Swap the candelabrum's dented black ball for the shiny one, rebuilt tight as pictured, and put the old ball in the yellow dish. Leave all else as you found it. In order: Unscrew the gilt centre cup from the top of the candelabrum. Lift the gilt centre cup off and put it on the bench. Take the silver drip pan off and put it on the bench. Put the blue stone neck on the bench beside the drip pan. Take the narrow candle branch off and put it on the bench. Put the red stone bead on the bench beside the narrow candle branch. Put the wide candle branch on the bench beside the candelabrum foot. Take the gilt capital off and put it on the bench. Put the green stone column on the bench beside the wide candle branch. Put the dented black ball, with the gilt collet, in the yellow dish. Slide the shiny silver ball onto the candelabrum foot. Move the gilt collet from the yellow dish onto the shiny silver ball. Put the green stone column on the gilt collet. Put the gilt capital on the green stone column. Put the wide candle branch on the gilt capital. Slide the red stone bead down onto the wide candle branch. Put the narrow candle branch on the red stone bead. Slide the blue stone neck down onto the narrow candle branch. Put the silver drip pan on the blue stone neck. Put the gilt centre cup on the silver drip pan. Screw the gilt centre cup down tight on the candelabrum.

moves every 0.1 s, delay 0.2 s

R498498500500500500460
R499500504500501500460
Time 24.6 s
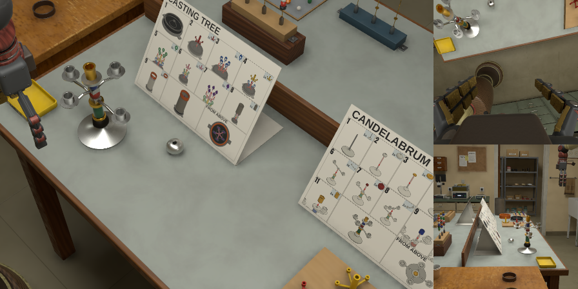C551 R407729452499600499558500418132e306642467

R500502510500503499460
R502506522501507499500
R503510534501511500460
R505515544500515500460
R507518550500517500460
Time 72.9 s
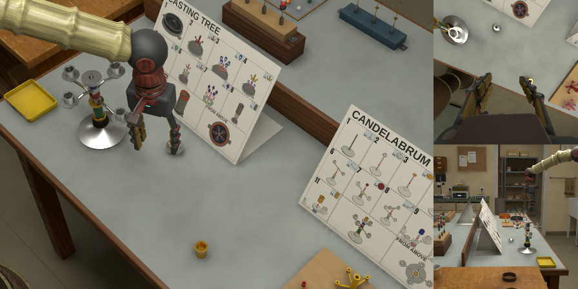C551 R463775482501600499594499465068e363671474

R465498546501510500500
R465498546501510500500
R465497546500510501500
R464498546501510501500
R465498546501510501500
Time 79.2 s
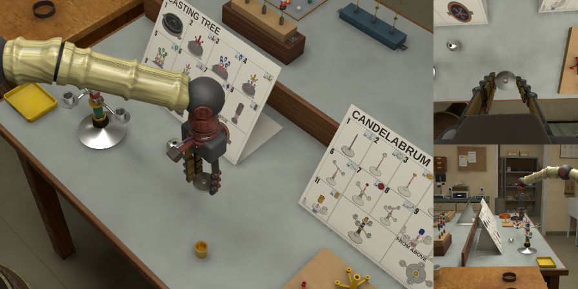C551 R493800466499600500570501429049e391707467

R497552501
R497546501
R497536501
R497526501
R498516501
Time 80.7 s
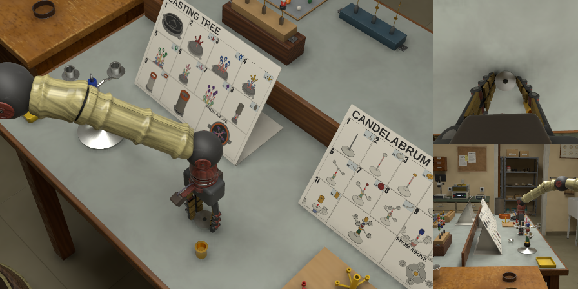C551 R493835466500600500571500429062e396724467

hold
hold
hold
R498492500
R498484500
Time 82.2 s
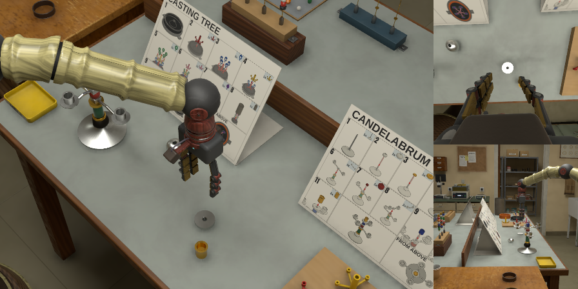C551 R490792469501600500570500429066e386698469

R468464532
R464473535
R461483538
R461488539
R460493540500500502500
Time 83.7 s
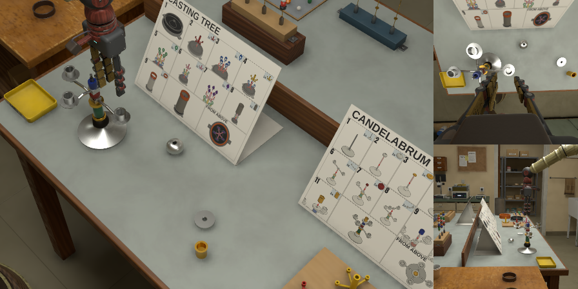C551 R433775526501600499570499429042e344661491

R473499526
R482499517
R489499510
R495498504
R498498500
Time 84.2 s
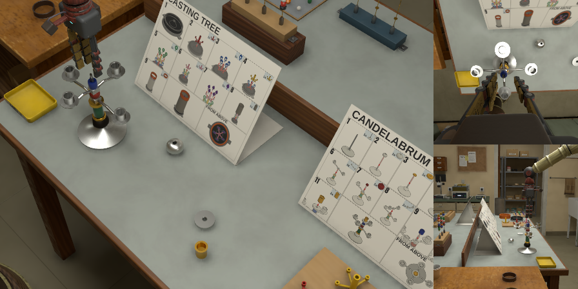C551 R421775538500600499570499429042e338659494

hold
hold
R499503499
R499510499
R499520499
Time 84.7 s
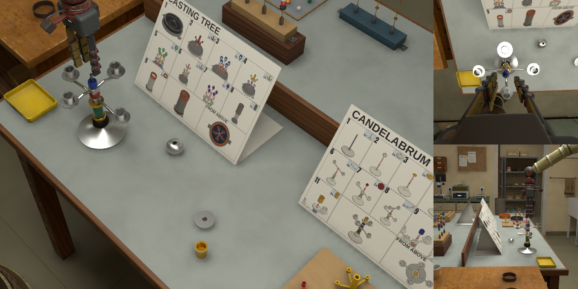C551 R420775539500600500570500429042e338659494

R500526499
R499527499
R499523498500500500470
R499516498
R499509499
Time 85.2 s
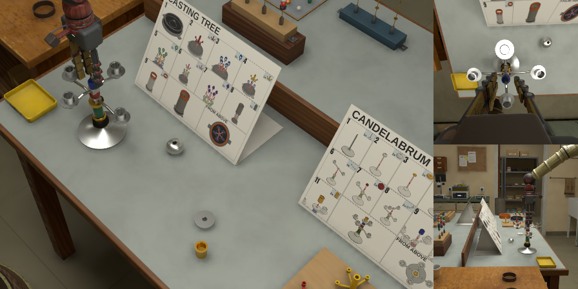C551 R420788539499600499571500429042e342663497

R499504499
hold
R499499499
hold
hold
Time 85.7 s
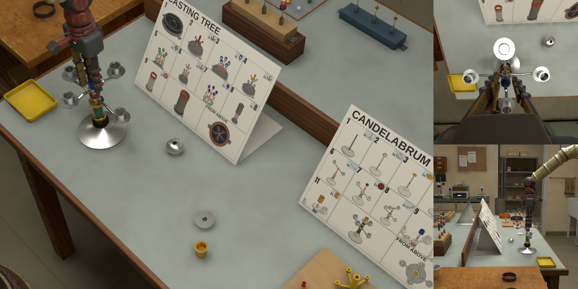C551 R420791539500600500571500429023e343664497

hold
R499492499
R499484499
R499473499
R499466499
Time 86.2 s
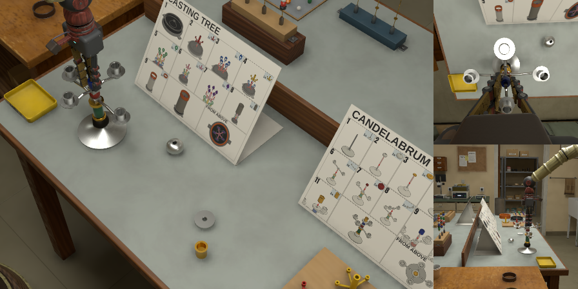C551 R420788539500600500571500429022e342663497

R501458498
R503456494
R511460482
R520469468
R526483457
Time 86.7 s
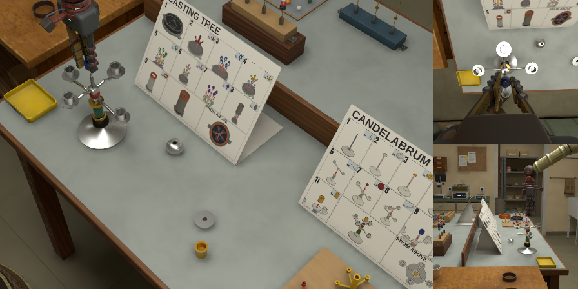C551 R422769536500600500571500429022e336658492

R530493452
R529500451
R530499451
R529499451
R529498451
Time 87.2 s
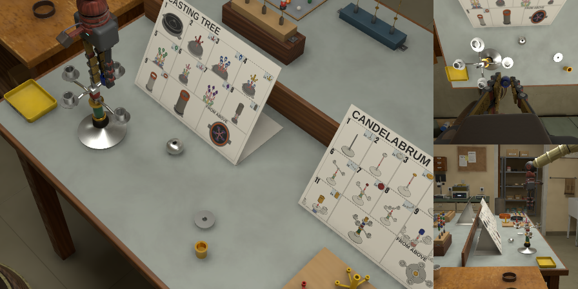C551 R437765512499600500570501429022e343659485

R528499452
R528499452
R528500452
R528501453
R528505454
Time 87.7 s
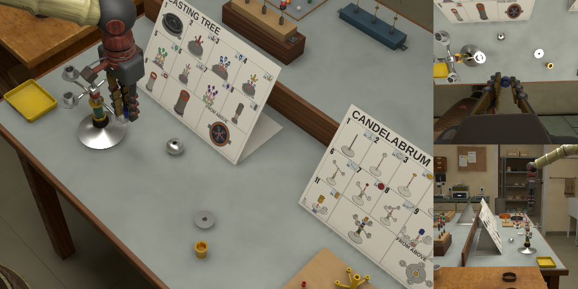C551 R453765487499600500570501429022e354664476

R527512455
R525520457
R523528461499500498500
R519537468
R514544474
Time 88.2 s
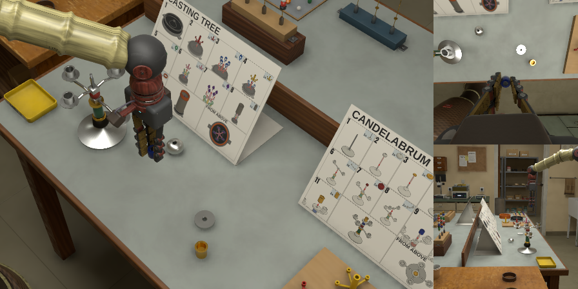C551 R467773464499600500570501429022e367675467

R509549483
R506552489
R502554495500500499500
R499555499
R498555501
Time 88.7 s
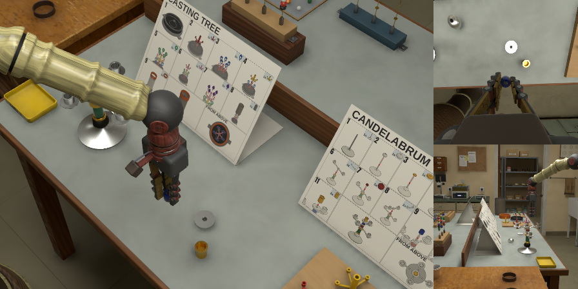C551 R473799455499600500570500429022e377688462

R497555501
R497551501
R497544501
R498533502
R498523502
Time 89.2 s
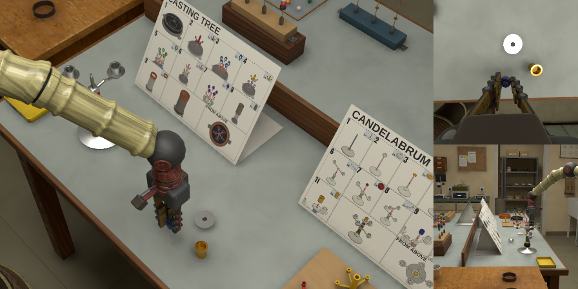C551 R473827455499600500570501429022e385701461

R498515501
R498511501
R499505500
hold
hold
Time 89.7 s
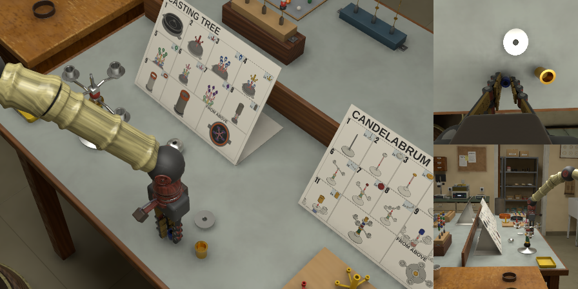C551 R473835455500600500571500429022e387706461

R498500500500500500516
hold
hold
hold
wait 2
R498499501
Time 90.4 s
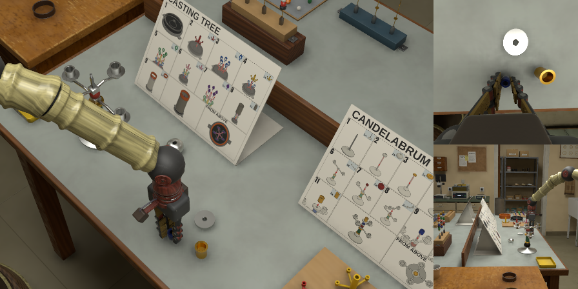C551 R473835455500600500571500429026e387706461

hold
hold
hold
R499492501
R499484501
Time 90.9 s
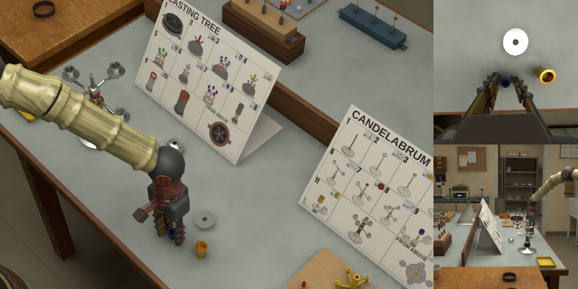C551 R473835455500600500571500429038e387706461

R499467500
R498455500
R499444500
R498441501
R498439503
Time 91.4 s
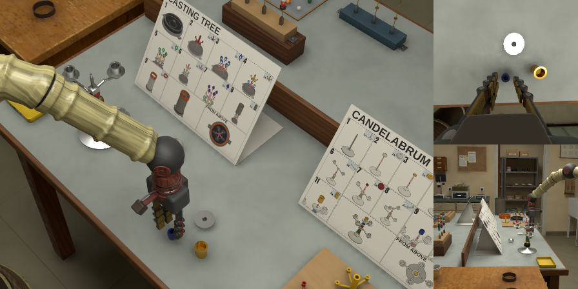C551 R473822455500600500571500429038e382696462

R495440507
R492442513
R487444520500500500504
R481451529
R477458535
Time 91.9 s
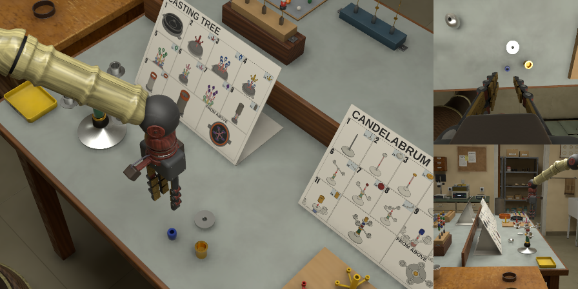C551 R471792459501600500570500429038e372681465

R473468542
R471477546
R469486549
R468492550
R467496550
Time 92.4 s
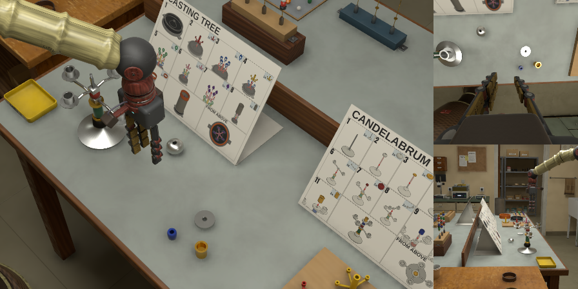C551 R458776479501600499570499429042e358668474

R467497550
R467498550
R468498550501500501500
R468498550
R468498550
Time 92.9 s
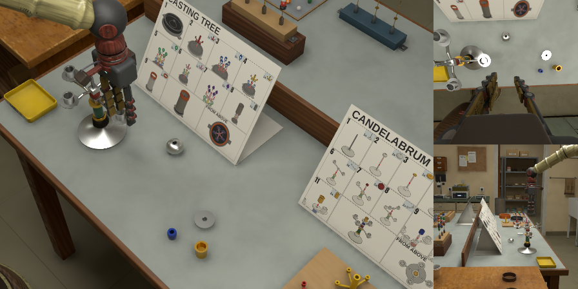C551 R442775505501600499570499429042e347662484

R467499549
R469498548
R473498541
R478498533
R484499522
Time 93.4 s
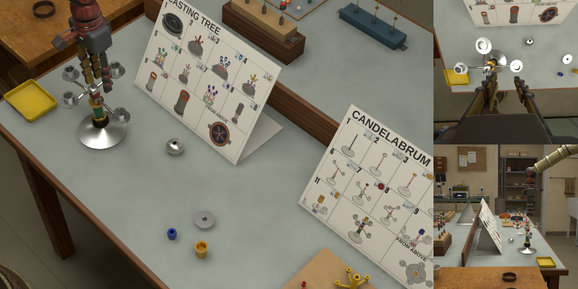C551 R426775530501600499570499429042e339659492

R490499513
R496498505
R499498501
hold
hold
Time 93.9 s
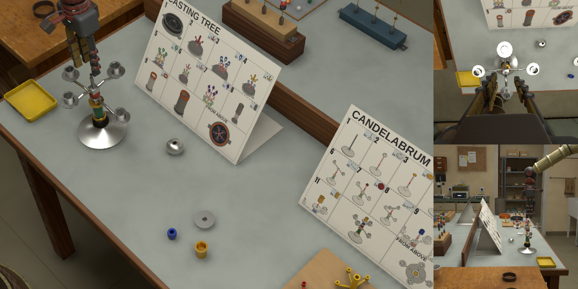C551 R420775539501600500570499429042e337659494

R499505499
R499512499
R499525498
R500533499
R499535498
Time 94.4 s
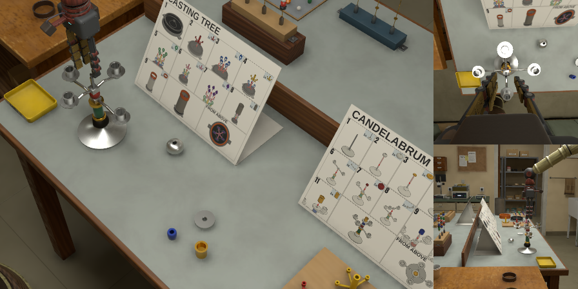C551 R420778539500600500570500429042e339661495

R500529499500500500470
R499520498
R499511499
R499504499
hold
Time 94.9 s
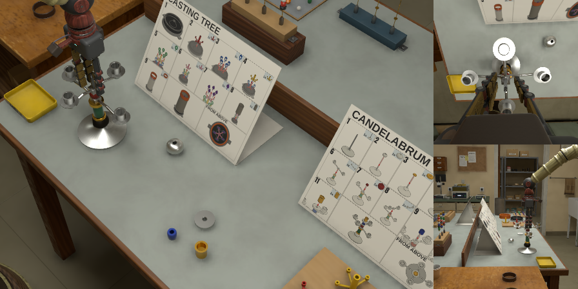C551 R421793539500600500570500429039e344665498

R499499499
hold
hold
hold
R499492499
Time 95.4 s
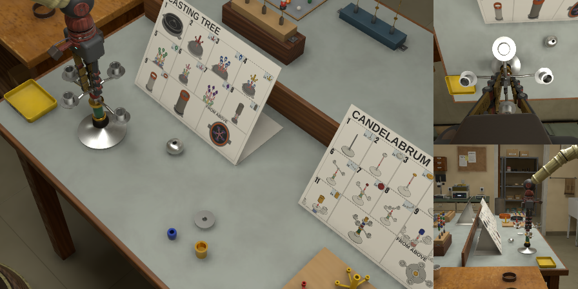C551 R420794539500600500570500429021e345666498

R499483499
R500471499
R499463499
R500457500
R501456497
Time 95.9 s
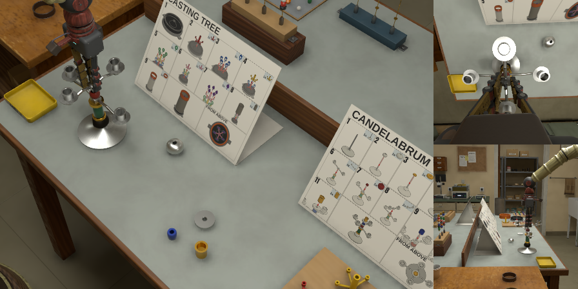C551 R420787539500600500570500429021e341662496

R508455488500497500500
R515458476500494500500
R524472463500490500500
R529487453500488500500
R532497449500487500500
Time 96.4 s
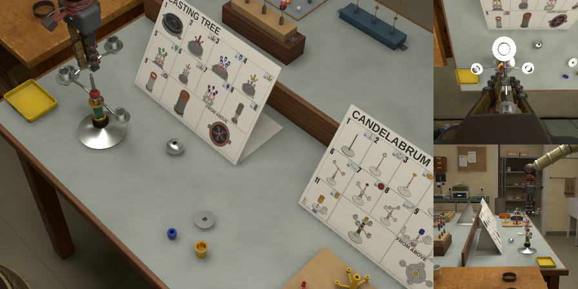C551 R424766532500600500574500433021e337657490

R532499449499487499500
R531502450499486499500
R529507451499486499500
R528515453499487499500
R527523455499489499500
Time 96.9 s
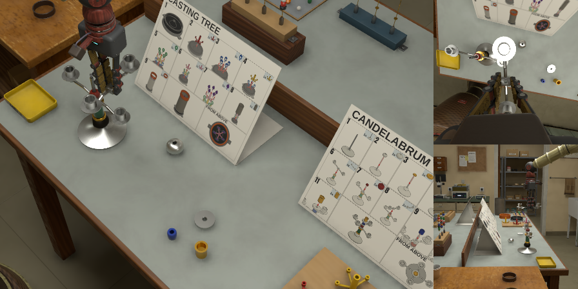C551 R441766507499600500588501453021e347661482

R523533461500490499500
R519541468500491499500
R513548477499494499500
R508552485499496499500
R503556492
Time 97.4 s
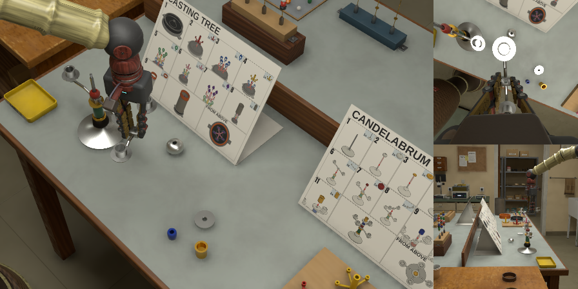C551 R454782487499600501596501471021e361671476

R500557497
R498557499
R498556501
R498553501
R498548501
